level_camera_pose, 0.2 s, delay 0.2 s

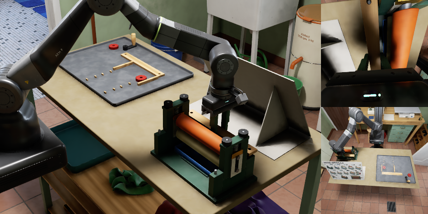R 168 779 1166, 0 100 0, -79 0 -61, 33. Base. Camera 890, -1 51 86, 100 1 0
R542695541500600500421500439033 B500500500

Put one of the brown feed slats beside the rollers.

R542698541500600500421500439001
